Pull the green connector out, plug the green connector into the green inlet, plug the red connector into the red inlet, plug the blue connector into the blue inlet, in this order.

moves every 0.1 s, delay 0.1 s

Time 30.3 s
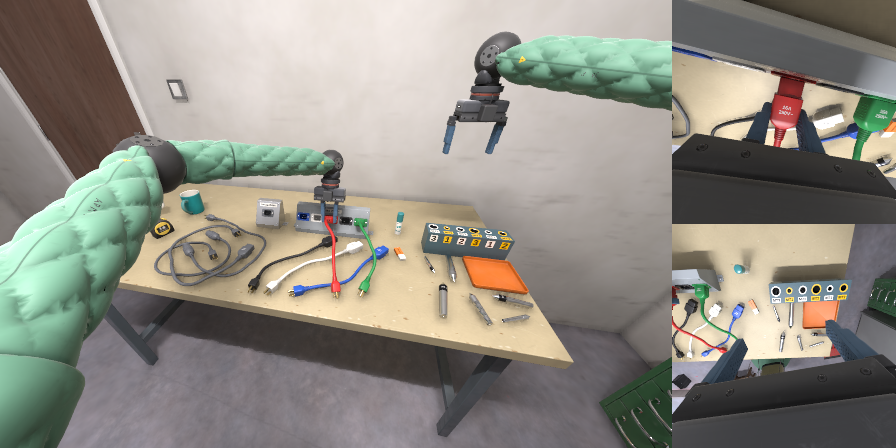C533 R594547410500600500600500499110e663512305 L494618431496596474598499481034e406538359

hold
L499498499
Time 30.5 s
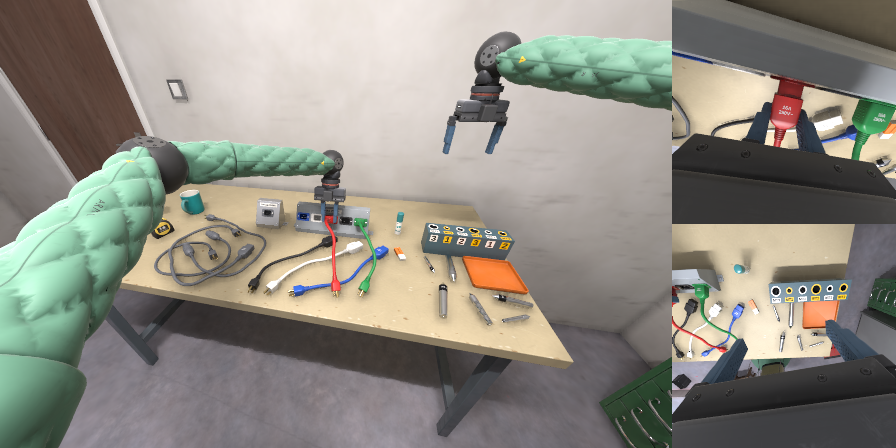C533 R594547410500600500600500499110e663512305 L495618432496596474598499481034e407538359

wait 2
L499499501
L500501503501500500500
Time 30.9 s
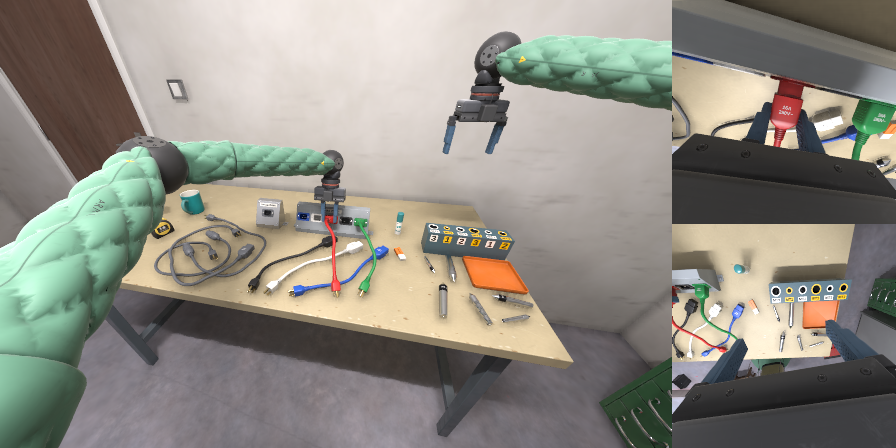C533 R594547410500600500600500499110e663512305 L495618432496596474598499481034e407539359

L500502504
L500502505
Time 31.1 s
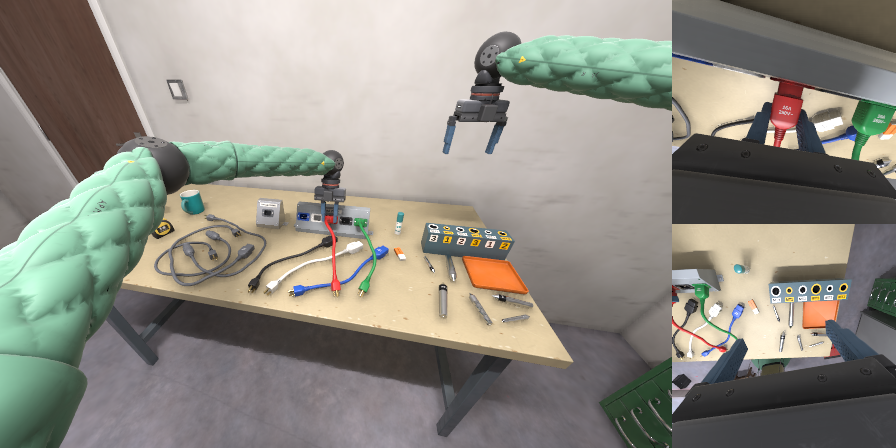C533 R594547410500600500600500499110e663512305 L495619433495596474598500481034e407539360

L500503506
L501503506502499499500
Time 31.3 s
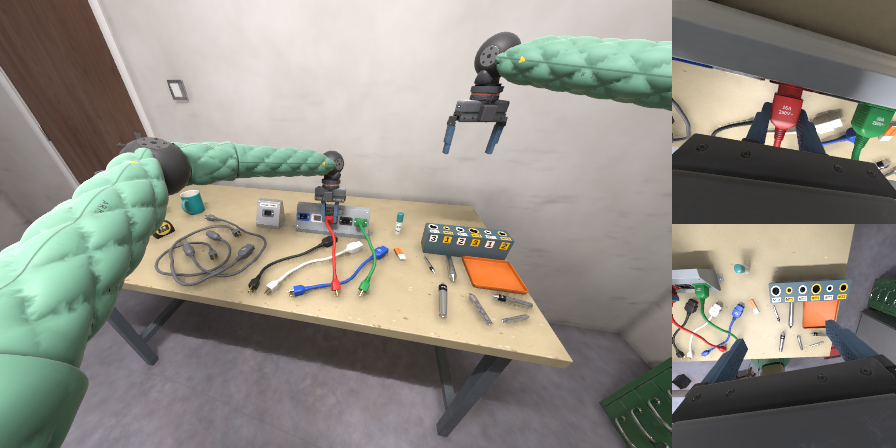C533 R594547411500600500600500499110e663512306 L495619434495597474598500481034e409540360

L501503506
L500503507
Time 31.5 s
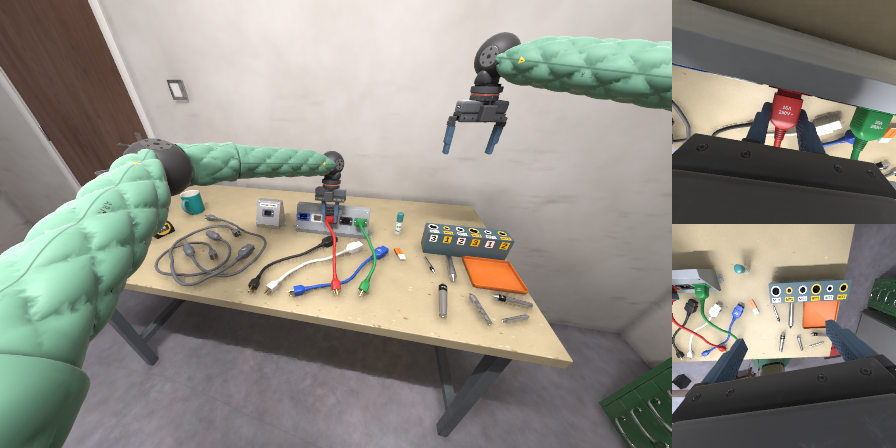C533 R594547411500600500600500499110e662512306 L495620435496597475598500482034e409540361

R499499500 L500503507
hold
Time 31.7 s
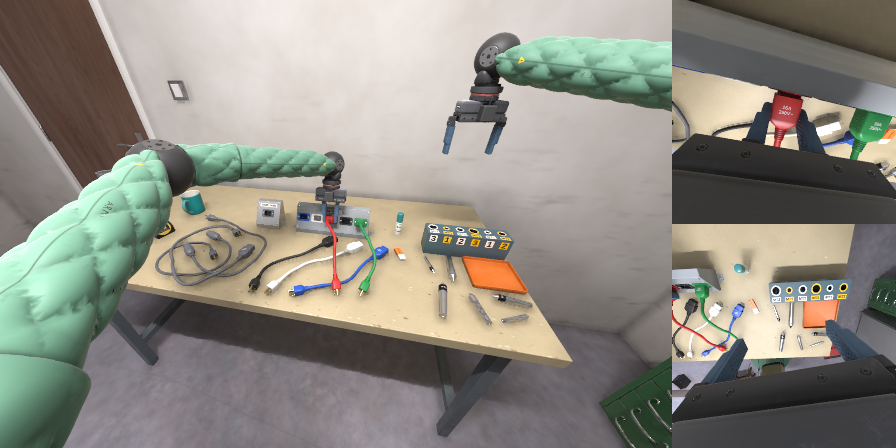C533 R594547411500600500600500499110e663512307 L495620436495597474598500482034e410541362

L499500502501500499500e508502502
L498497498500500500500e506501501
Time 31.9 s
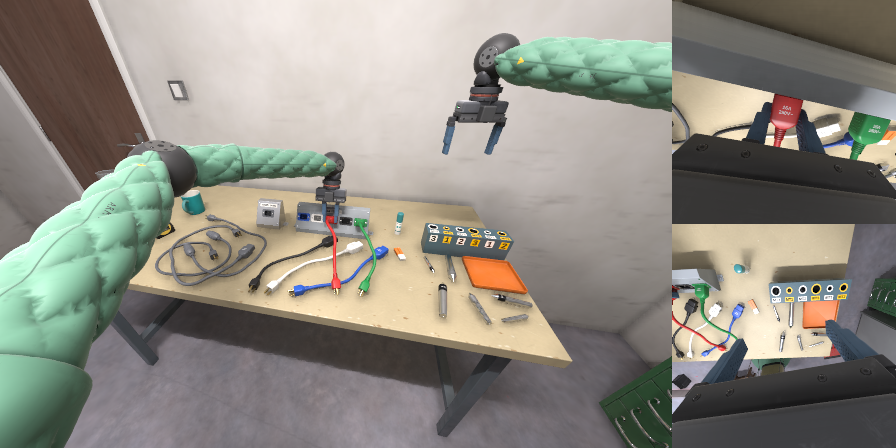C533 R594547411500600500600500499110e662512306 L495620436495597474598500481034e410540361

L499497497
L499497497
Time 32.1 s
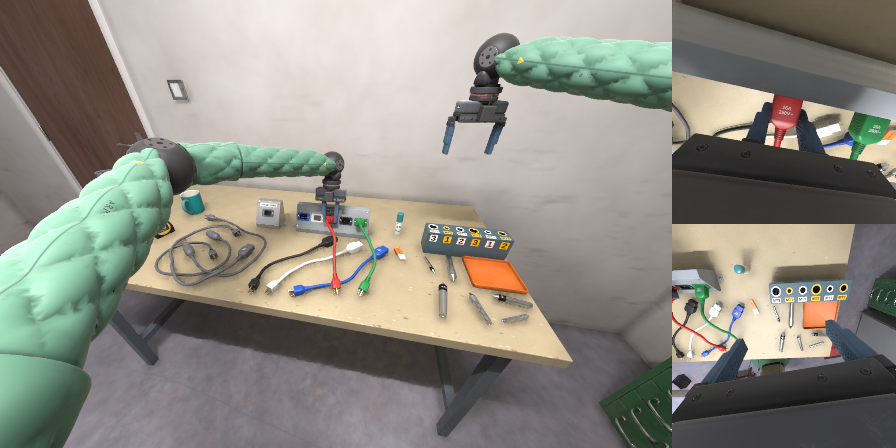C533 R594547411500600500600500499110e662512306 L495620435495597475598500481034e410539360

hold
R499497497
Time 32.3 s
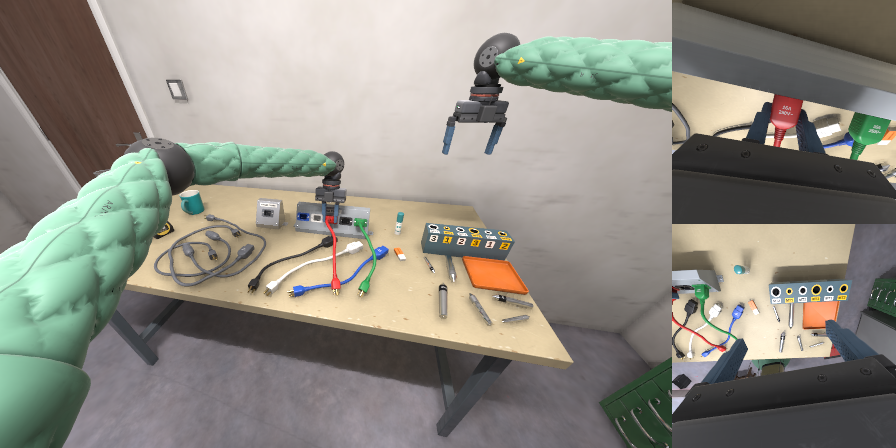C533 R594547411500600500600500499110e662512305 L495620435495597475598500481034e409539360

L499497498
hold
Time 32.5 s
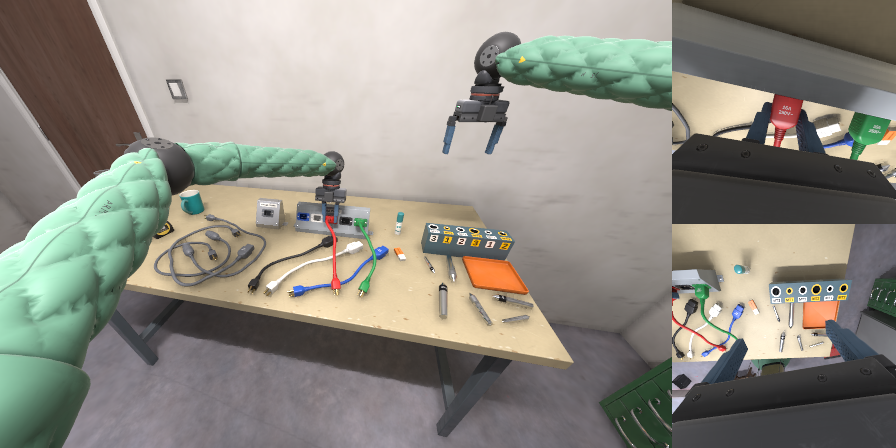C533 R594547410500600500600500499110e663512305 L495620435495597475598500481034e409539360

hold
hold
L499497498500500500514
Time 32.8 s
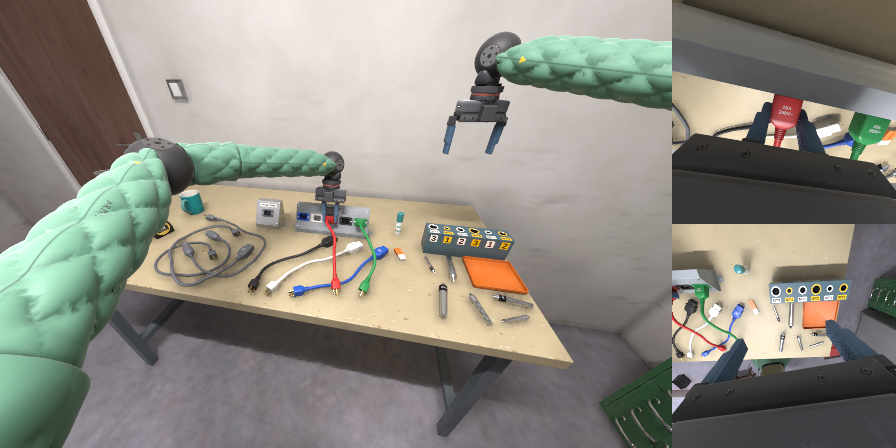C533 R594547410500600500600500499110e663512305 L495620435495597475598500481034e409539360

hold
hold
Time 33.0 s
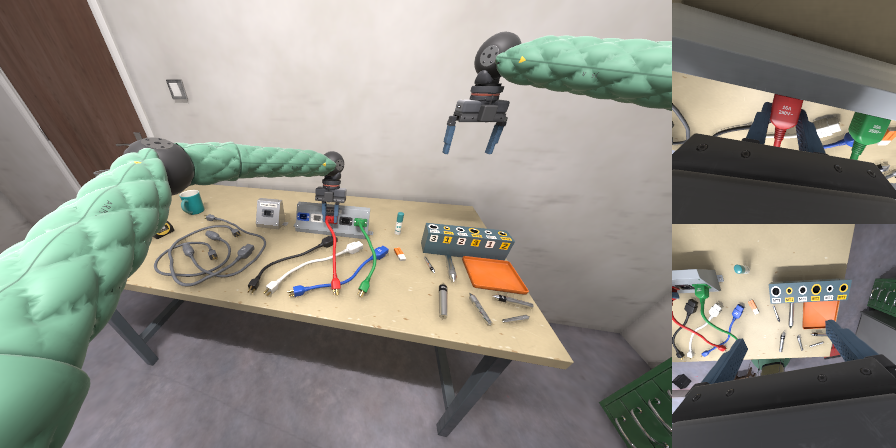C533 R594547410500600500600500499110e663512305 L495620435495597475598500481034e409539360

L499498498
L499499499
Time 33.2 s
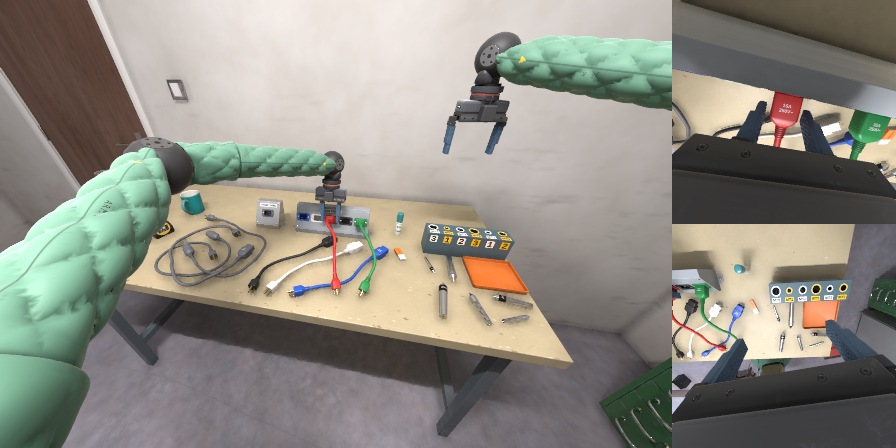C533 R594547410500600500600500499110e663512305 L495620435495597475598500481048e409539360

L499494500
L499487502
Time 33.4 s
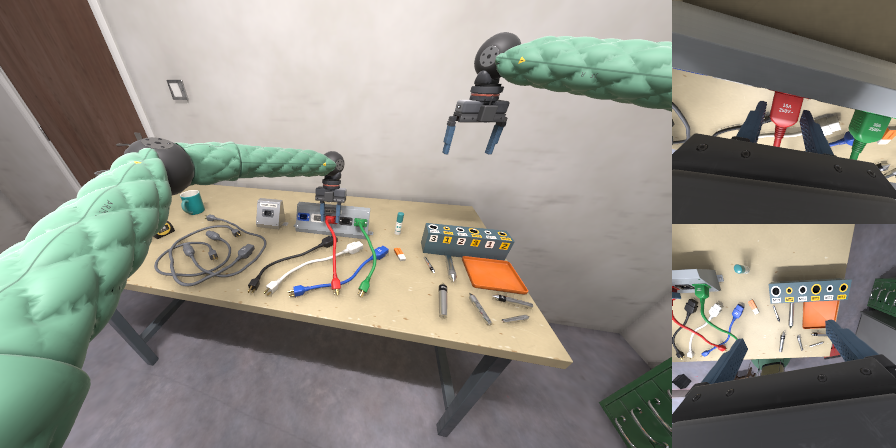C533 R594547411500600500600500499110e663512305 L495619435495597475598500481048e409539360

L500478503
L500472504
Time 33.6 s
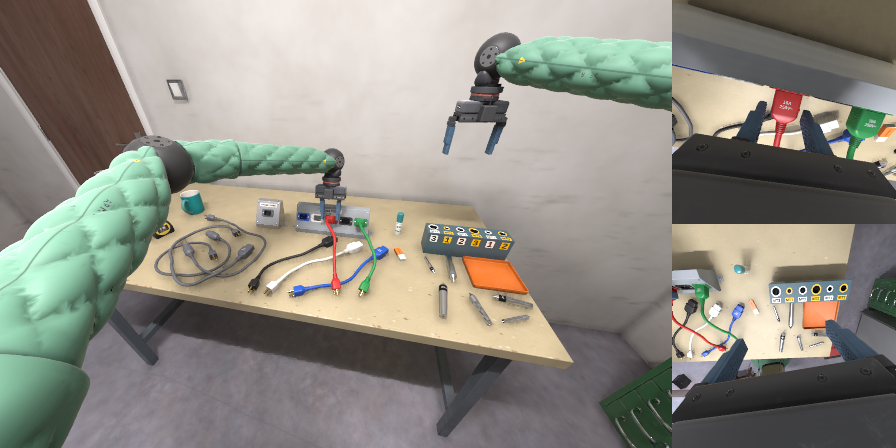C533 R594547411500600500600500499110e663512305 L495615436495597475598500481048e410537360

L502466501503502498500
L505465495505504497500
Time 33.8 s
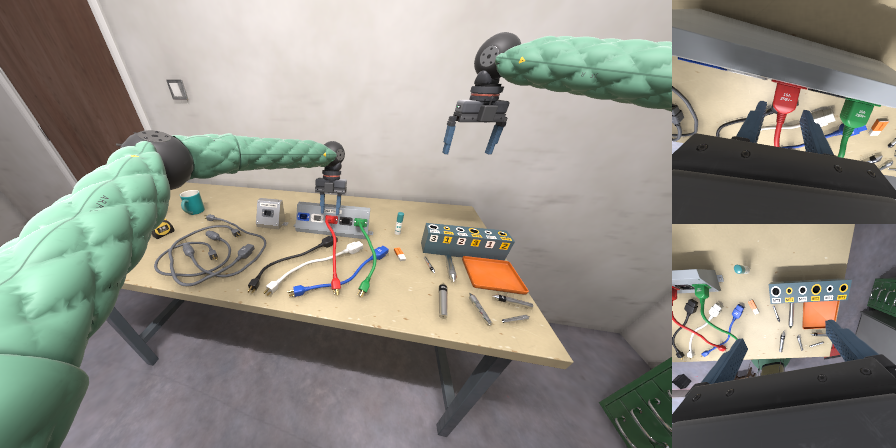C533 R594547410500600500600500499110e663512305 L496608437496597476598499480048e409534359

L507475486509507495500e490488495
L510491476512510494500e481492493
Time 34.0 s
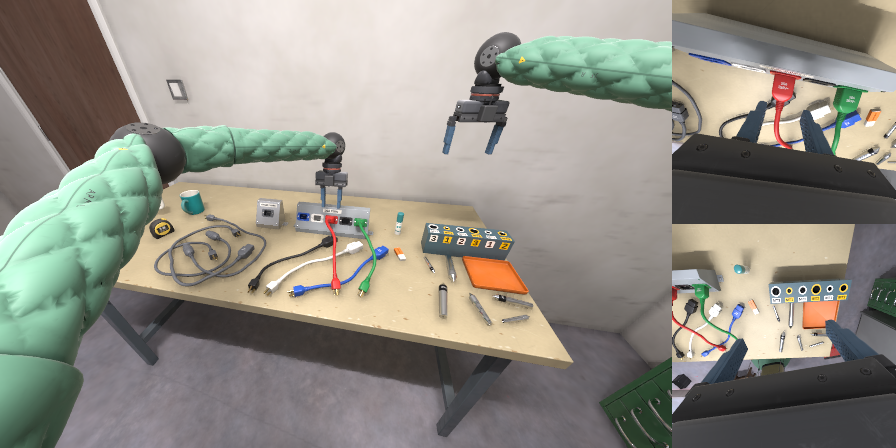C533 R594547410500600500600500499110e663512305 L497603436497598480597498477048e408532358

L510501471513512493500e477498493
L511504470513512493500e478501493
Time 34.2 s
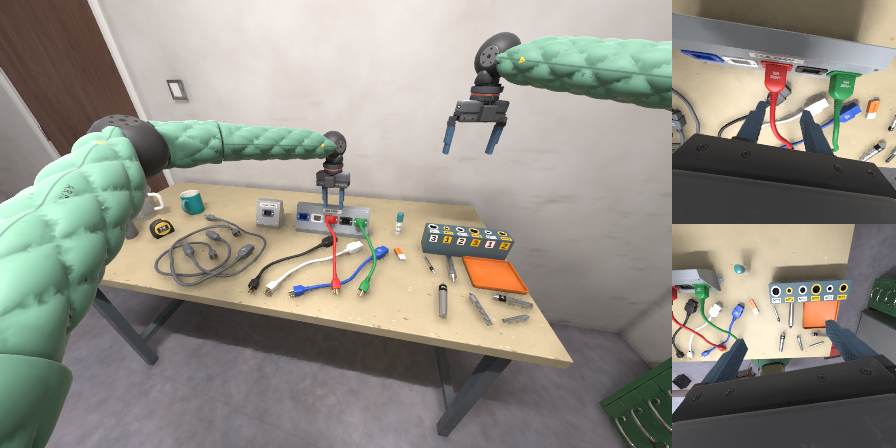C533 R594547411500600500600500499110e663512305 L499603430501600490595496469048e402529356

L511505471513511493500
L511504471513511493500
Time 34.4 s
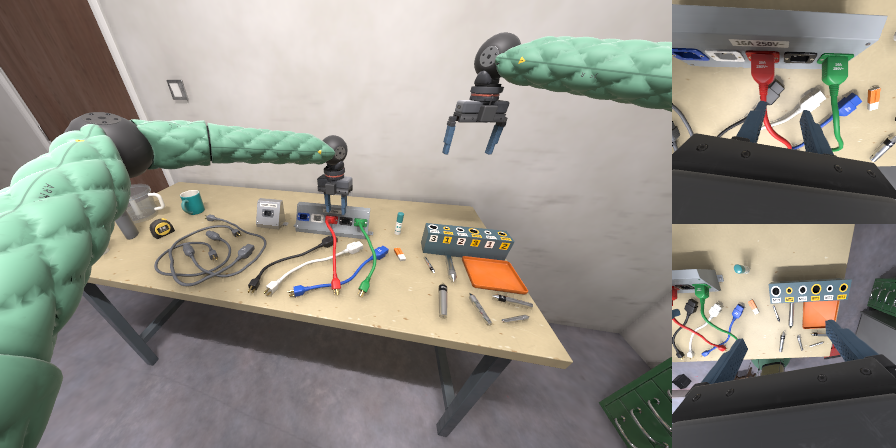C533 R594547411500600500600500499110e663512306 L503604422506600502591495458048e394527353

L511503470513511492500
R499498498 L511503469513512492500
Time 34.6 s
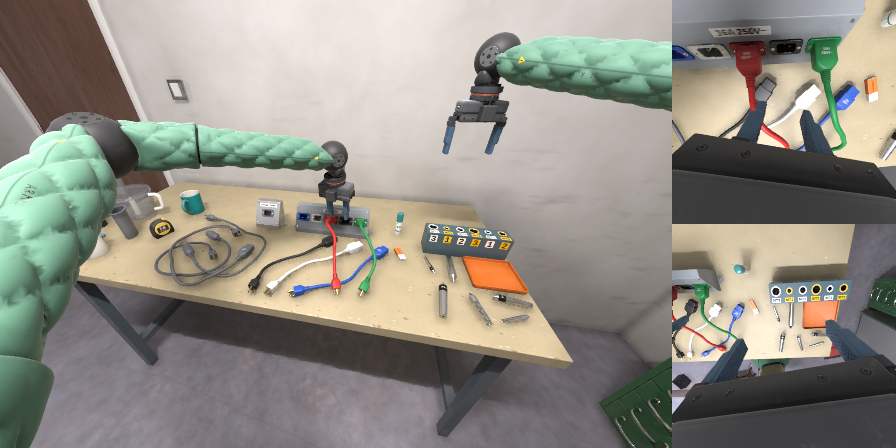C533 R594547411500600500600500499110e663512305 L505605416512599512587495450048e388527351

L510503470513512493500
L511503469513511493500e486506495
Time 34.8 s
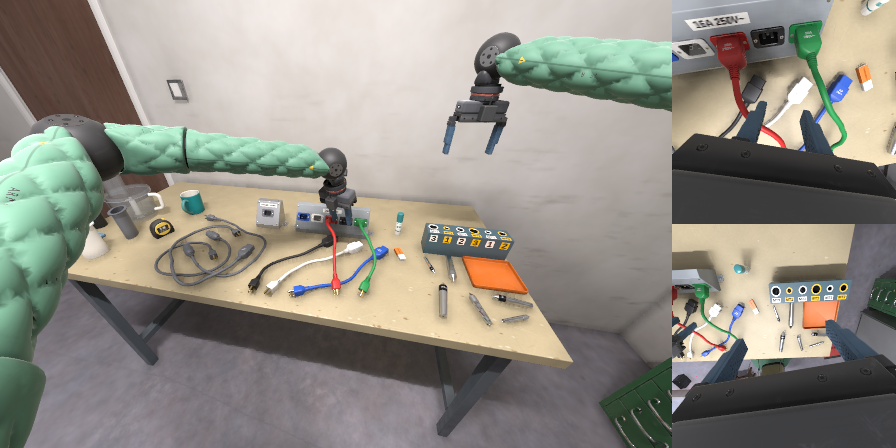C533 R594547411500600500600500499110e663512306 L507606411517597518583496444048e386528350

L512503469513511493500e486506495
L512503470513512493500e487509496
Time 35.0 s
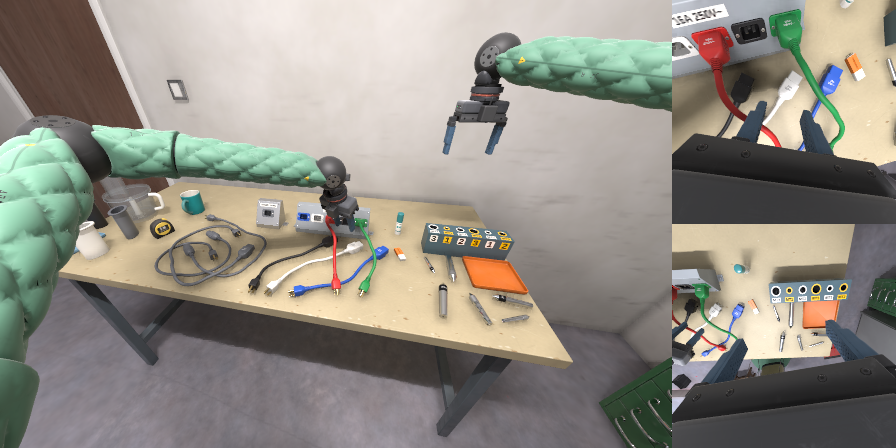C533 R594547411500600500600500499110e663512306 L511607404525593527576498435048e380528347

L512506470513512492500e489514497
L512508472513512492500
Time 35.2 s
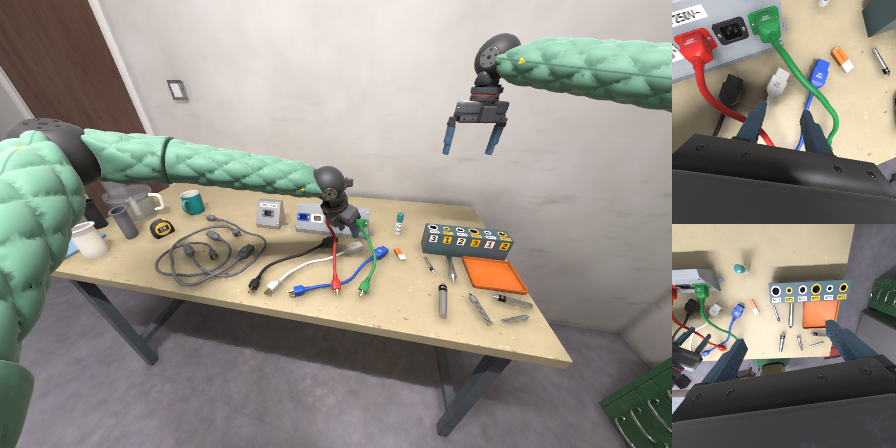C533 R594547411500600500600500499110e663512306 L513609397533588534570501429048e377530346

L513514478512511493500
L514522486511510494500
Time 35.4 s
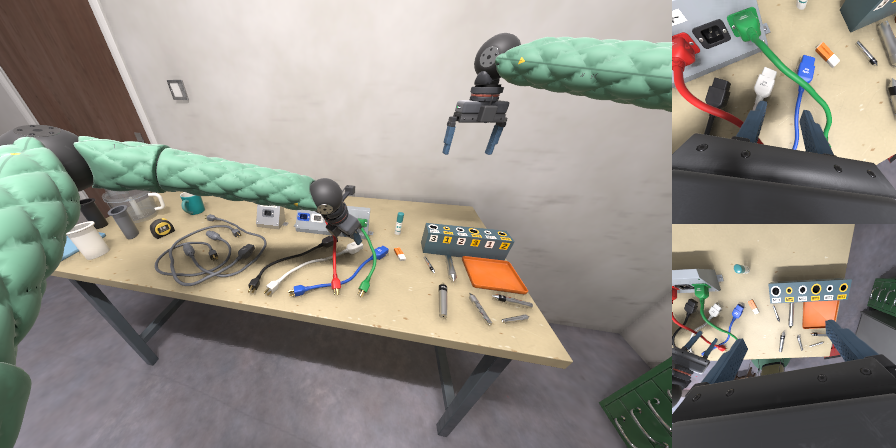C533 R594547411500600500600500499110e663512306 L516610394539584538565504424048e375531346

L514527493510508495500
L512527498509507495500
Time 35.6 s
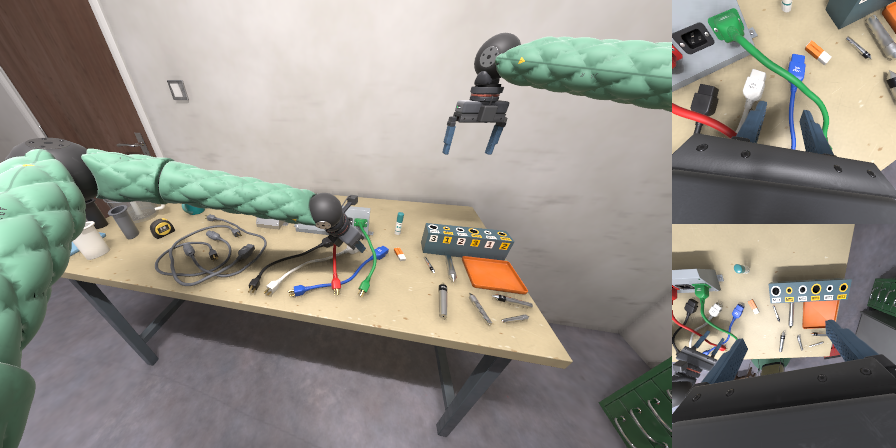C533 R594547411500600500600500499110e663512306 L520617391546578542559508420048e375540347

L510522500506505496500
L506516500504504497500
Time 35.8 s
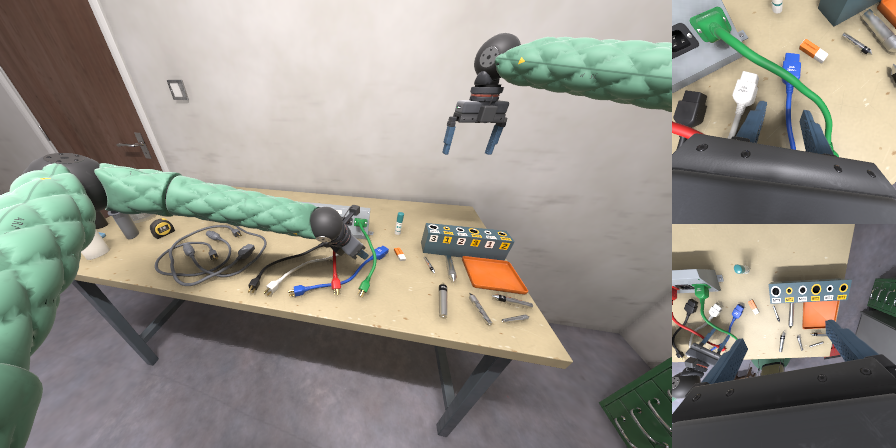C533 R594547411500600500600500499110e663512306 L522622391549575543557510418048e375543347

L503507500
L500502499
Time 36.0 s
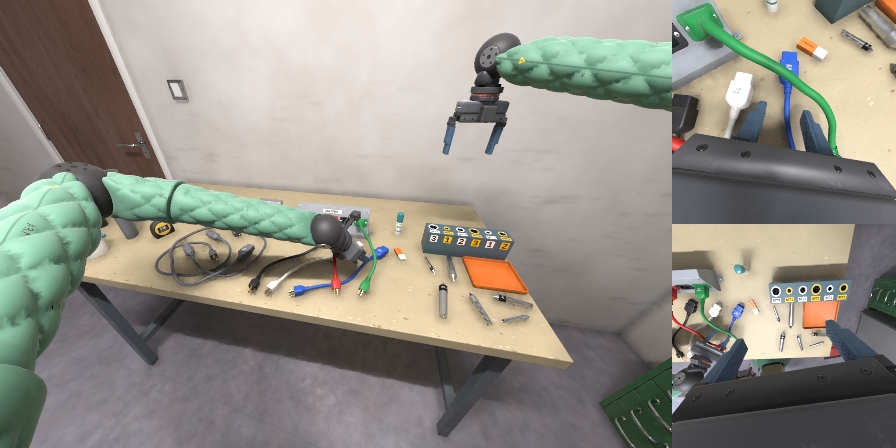C533 R594547411500600500600500499110e663512306 L523625391552574544555511417048e375549348

L500498499501500500500
hold
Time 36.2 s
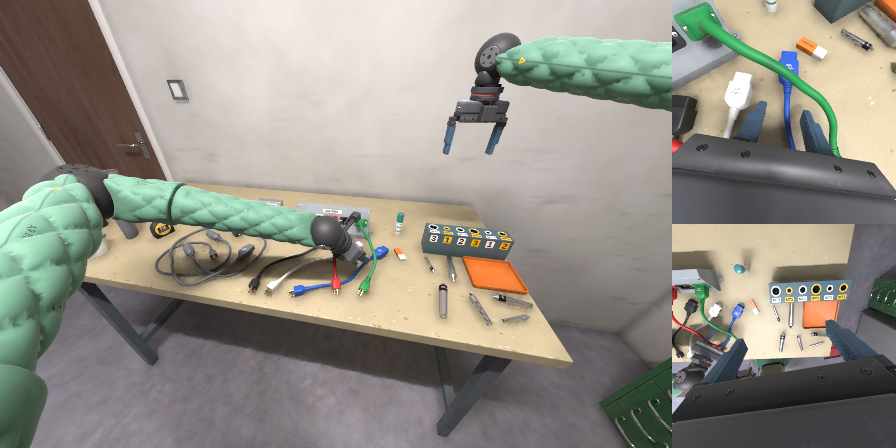C533 R594547411500600500600500499110e663512306 L523625392552573544555512417048e375549348

L499499499
hold
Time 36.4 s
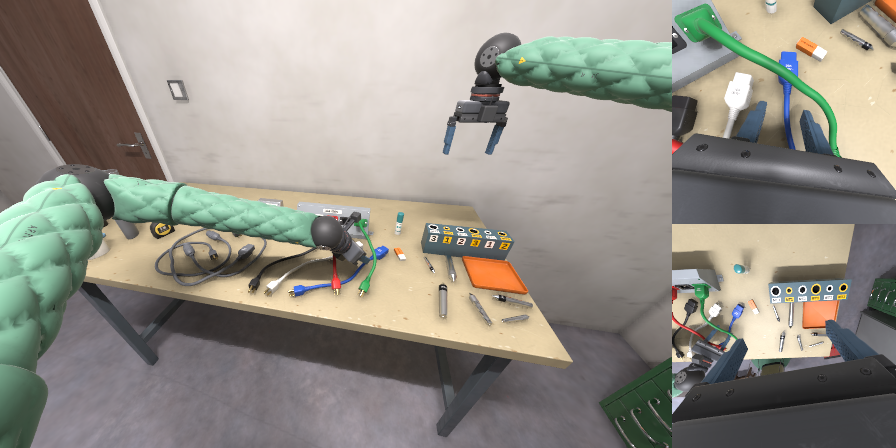C533 R594547411500600500600500499110e663512306 L523625392552573545555512417048e375549348

L503501502499499499500
L509504505498497498500
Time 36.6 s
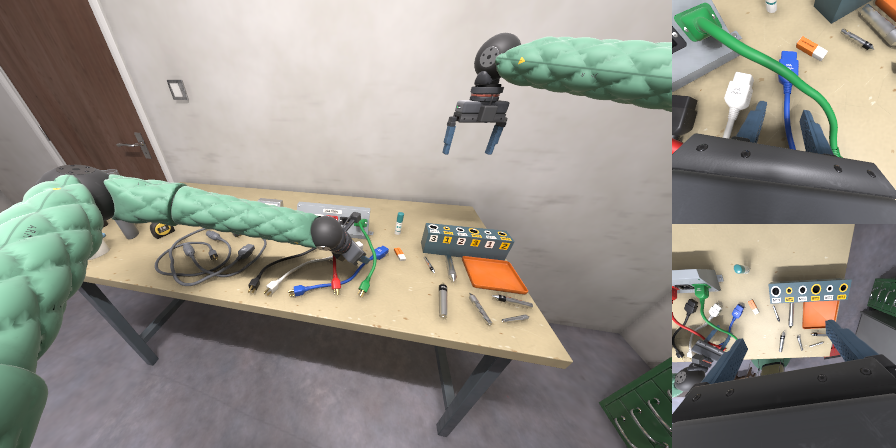C533 R594547411500600500600500499110e663512306 L524626392552573544555511417048e376550349

L515508509496495497500
L519510513495494496500
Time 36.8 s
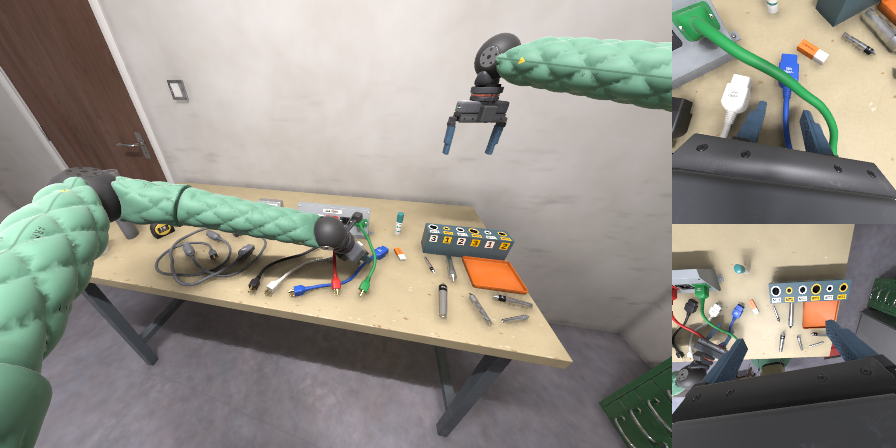C533 R594547411500600500600500499110e663512306 L527628394552573544558508419048e379552351

L521511515496494496500
L520511513497495496500e523516511
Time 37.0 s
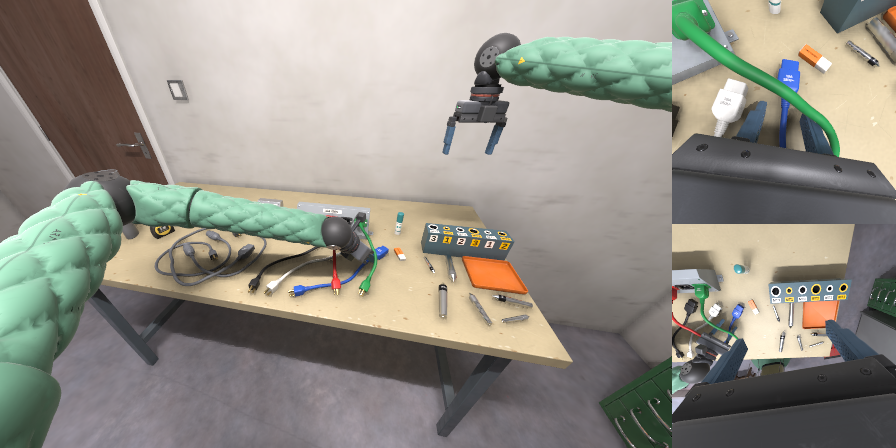C533 R594547411500600500600500499110e663512306 L532630398552573544562503422048e383556353

L516509512498496497500
L513507510
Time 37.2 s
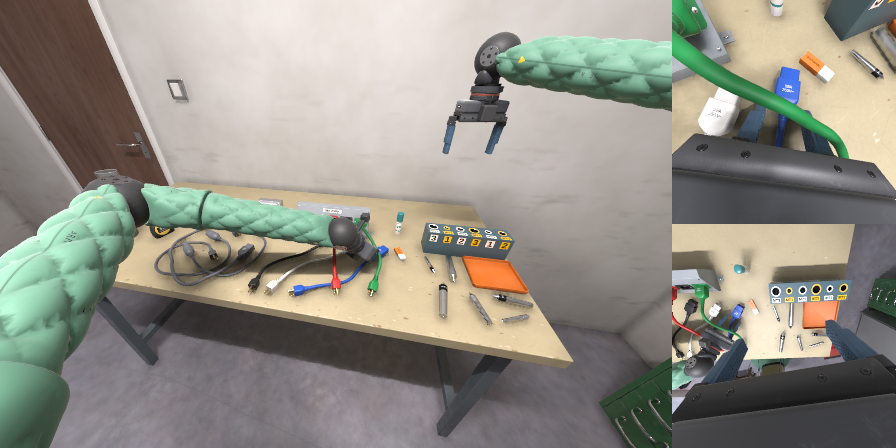C533 R594547411500600500600500499110e663511306 L535632400552573544564501423048e385556354

L510504508
L508503506
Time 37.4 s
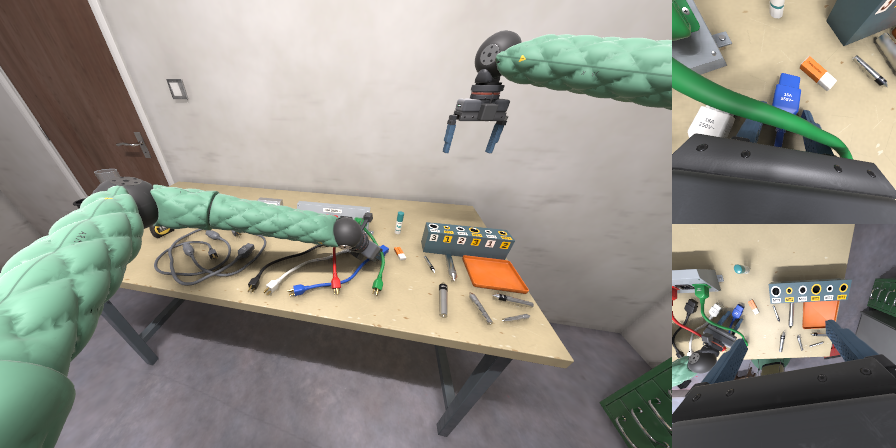C533 R594546411500600500600500499110e662511306 L537633402552573544565500424048e388558355

hold
L500500501
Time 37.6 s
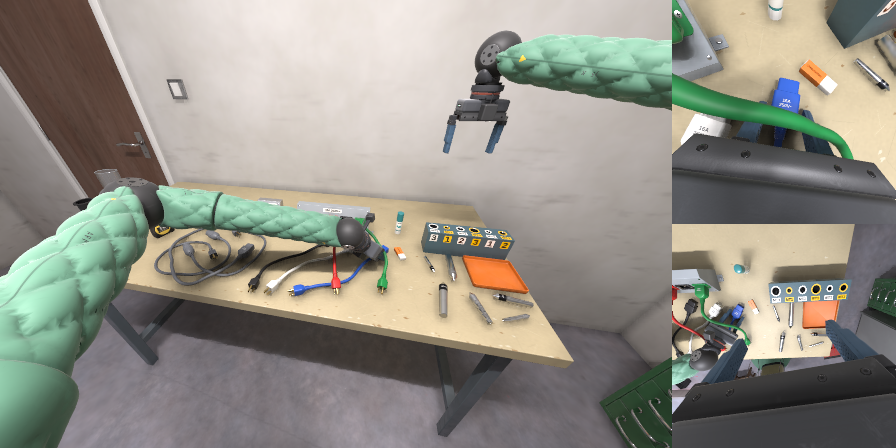C533 R594546411500600500600500499110e662512306 L539634403552573544565500424048e391559356

R498498499 L499499500
hold
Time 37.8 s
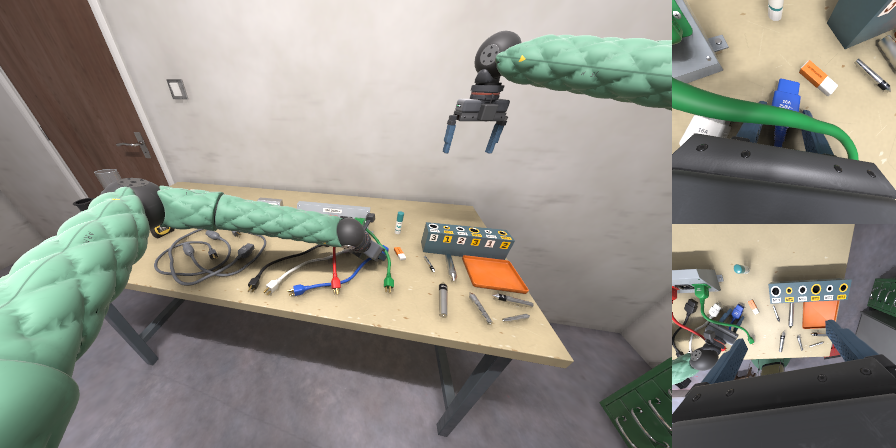C533 R594546411500600500600500499110e662511306 L539634404552573544565500424048e391559356

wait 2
L499499499500500500460
L499499499500500500460
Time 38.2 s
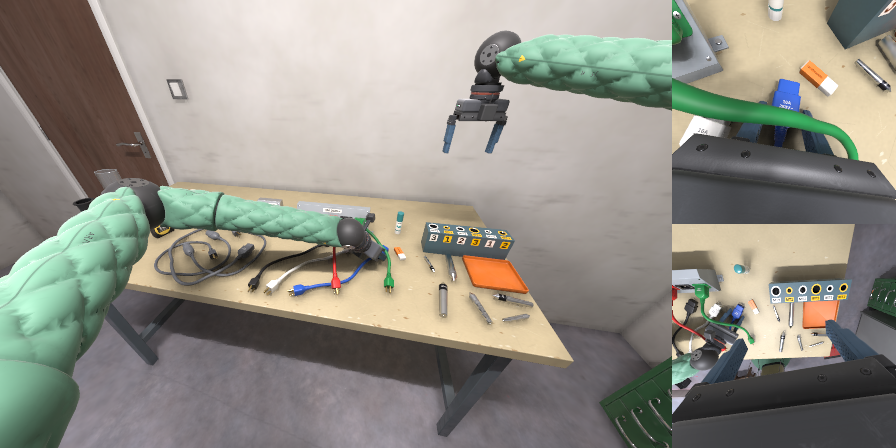C533 R594546411500600500600500499110e662511306 L539634404552573545565500424048e391559356

L499499499499500500460
L499498499499500500465
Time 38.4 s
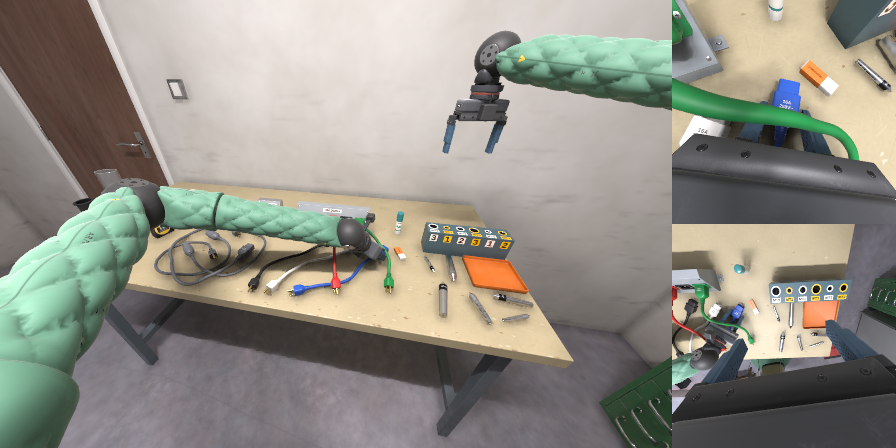C533 R594546411500600500600500499110e662511306 L539634404552573545565500424034e391559356

hold
hold
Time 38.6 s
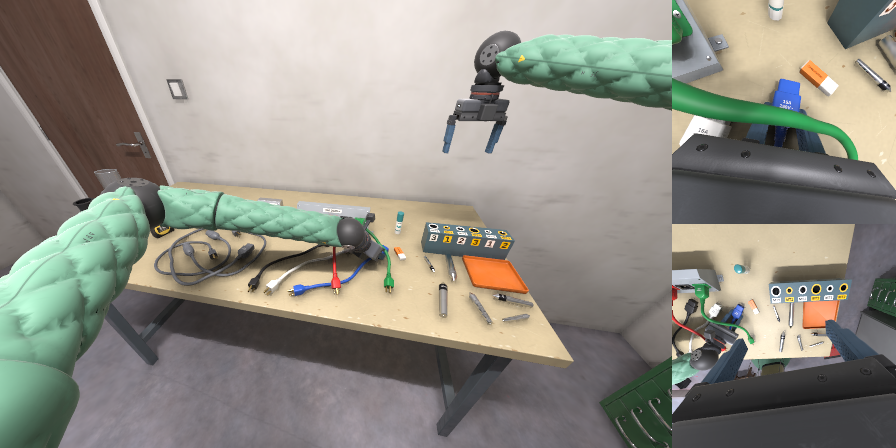C533 R594546411500600500600500499110e662511306 L539634404552573544565500424034e391559356

L500499499
hold
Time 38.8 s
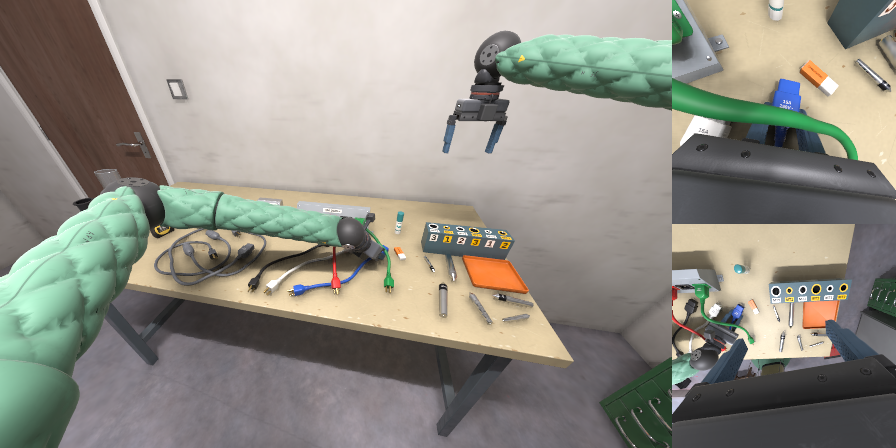C533 R594546411500600500600500499110e662511306 L539634404552573544565500424034e391559356

hold
L495496501499498501500
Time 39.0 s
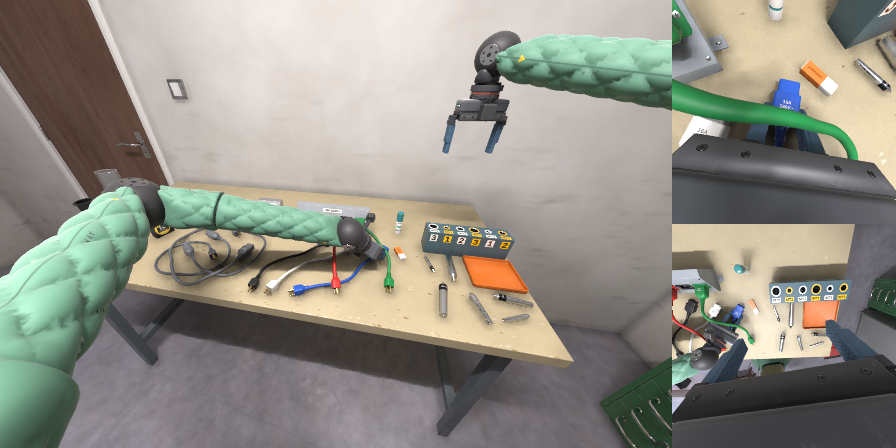C533 R594546411500600500600500499110e662511306 L539634404552573544565500424034e391559356

L490492502497496501500
L485489504495494502500
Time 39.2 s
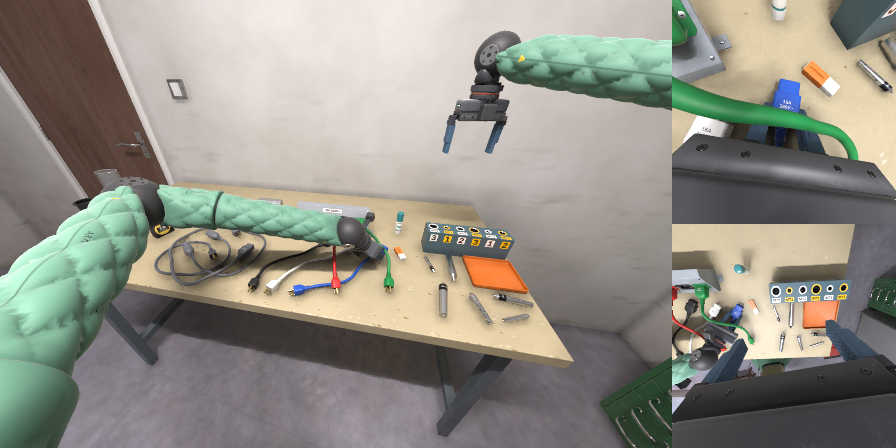C533 R594546411500600500600500499110e662511306 L538633404550574545566500425034e391558356

L480486506494492503500
L474482508493490504500
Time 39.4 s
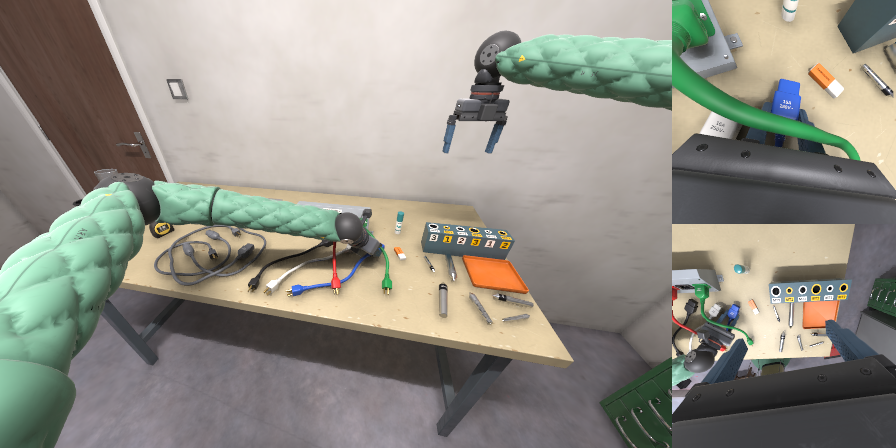C533 R594546411500600500600500499110e662511306 L533631406546577544571498430034e389554355

L470479509492488505500
L468478509490487506500
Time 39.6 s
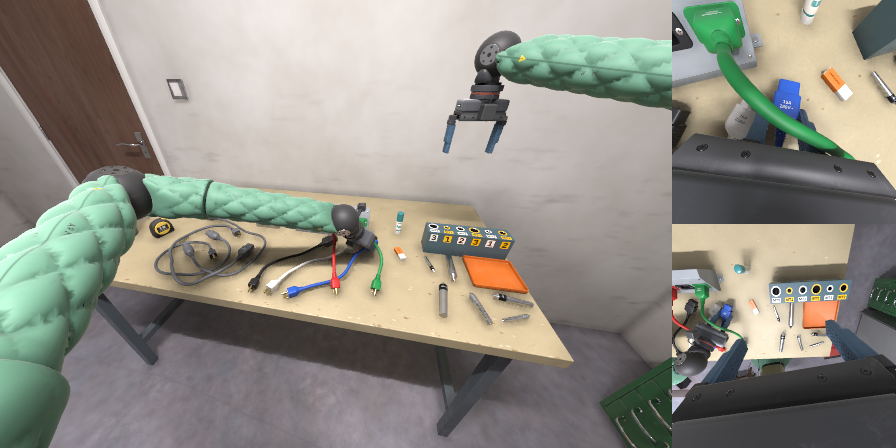C533 R594546411500600500600500499110e662511306 L527626408539581543577496437034e387549354

L466475511489486507500e498476497
L465473514489485507500e499476497
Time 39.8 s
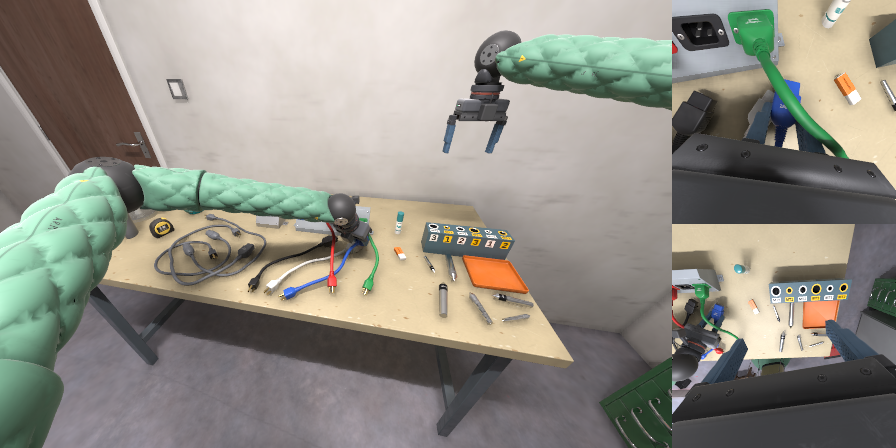C533 R594546411500600500600500499110e663512306 L522623410533585541582495443034e386547353

L466471517490485506500e502479498
L469469522490485506500
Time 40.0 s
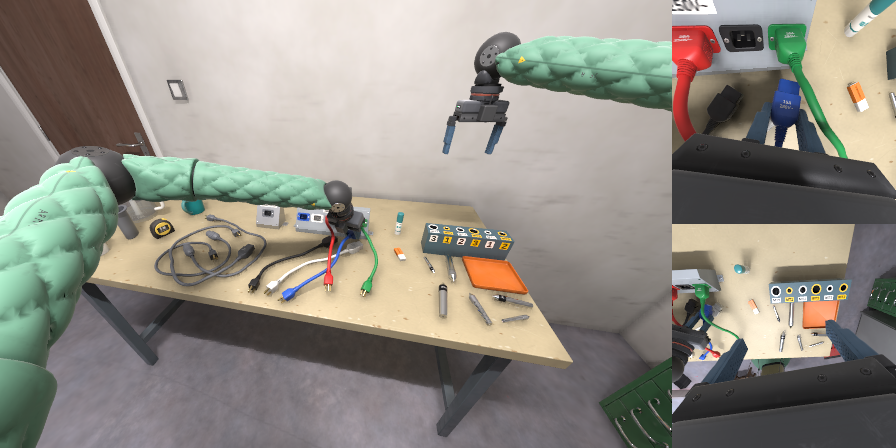C533 R594547411500600500600500499110e663512306 L514618413525589537588495453034e384541352

L471466528490486506500
L471466530490487506500
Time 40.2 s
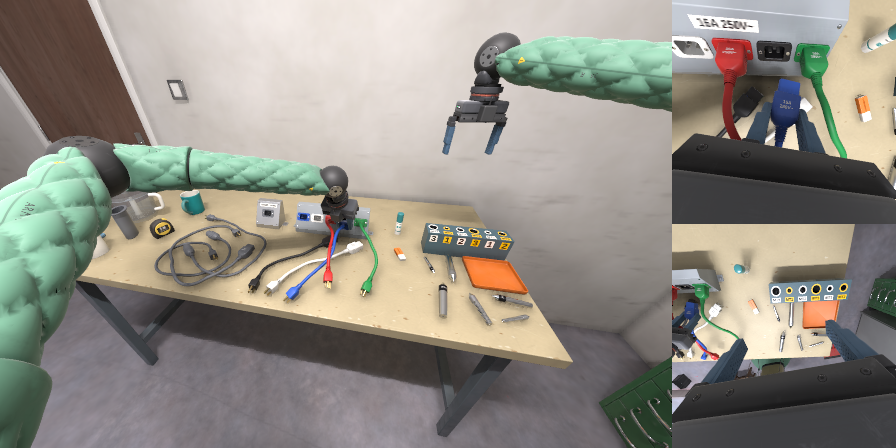C533 R594547411500600500600500499110e663512306 L507610420515594532594496465034e384535351

L469467530491488506500
L465475524493491505500
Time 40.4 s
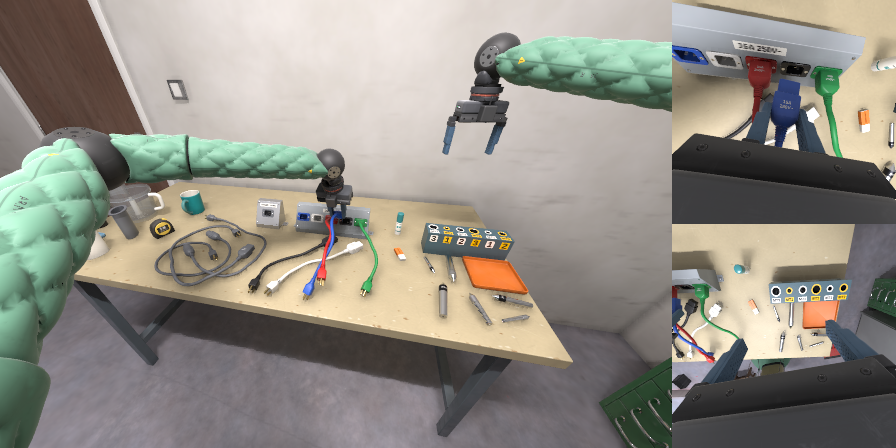C533 R594547411500600500600500499110e663512306 L502605425510596527596497472034e385533351

L461481518495493503500
L458489512
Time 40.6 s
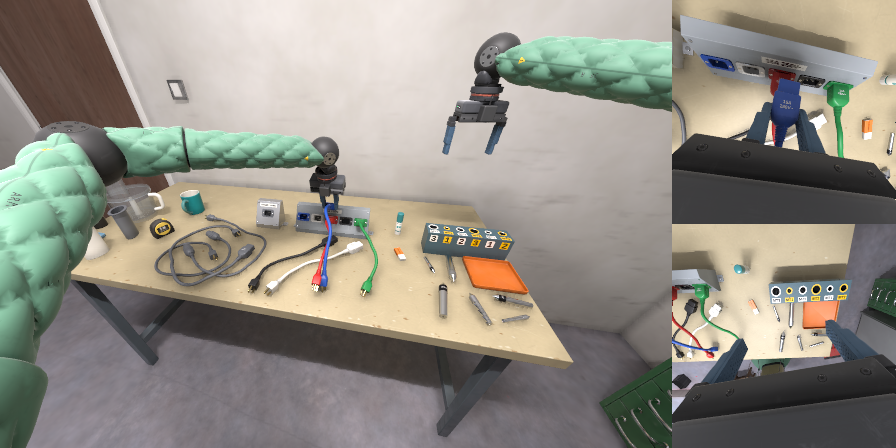C533 R594547411500600500600500499110e662512305 L494600430506597523598499479034e385530350

L458494508e484503493
L460500505
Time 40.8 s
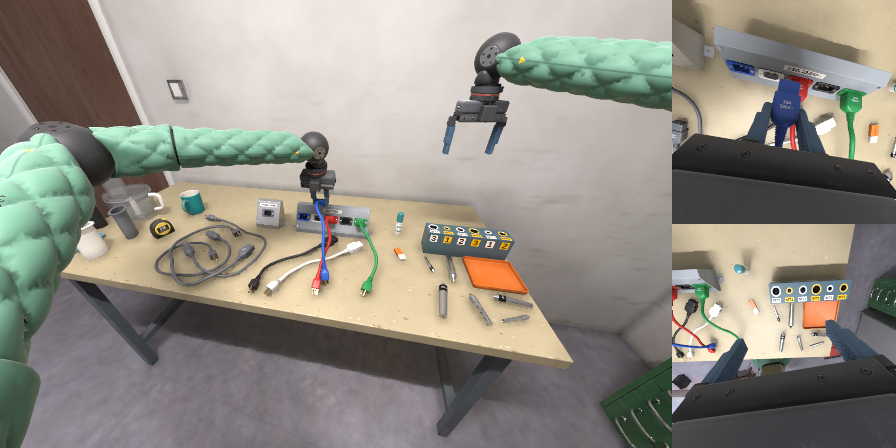C533 R594547411500600500600500499110e663512305 L483598433505597522598500481034e378530346

L464504503499500501500
L470511500
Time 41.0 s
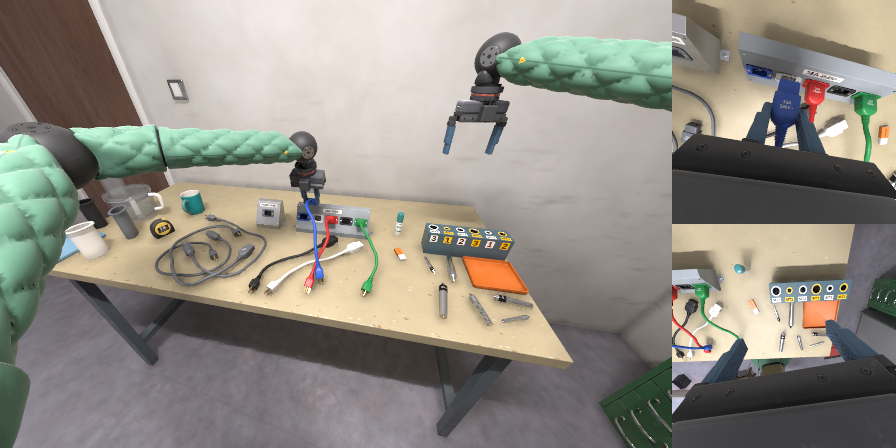C533 R594547411500600500600500499110e663512305 L477599434505597522598500481034e375530345

L475516499
R499499499 L482519497
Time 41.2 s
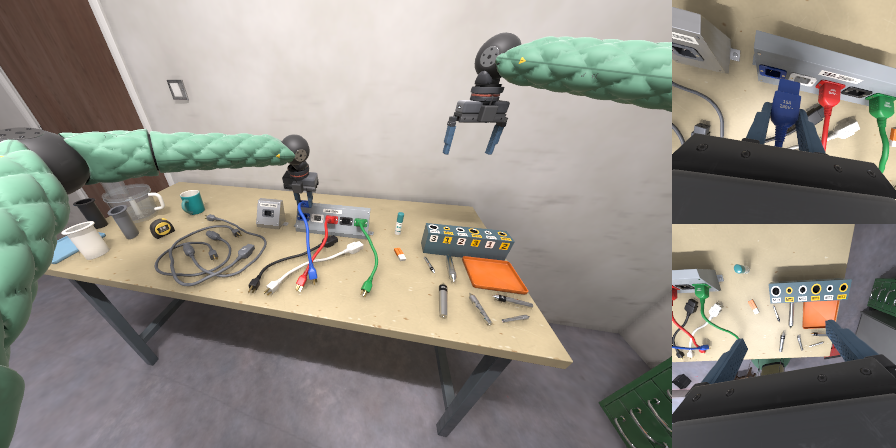C533 R594547411500600500600500499110e663512305 L471602434504598522598500481034e371532343

L487519496
L491517497
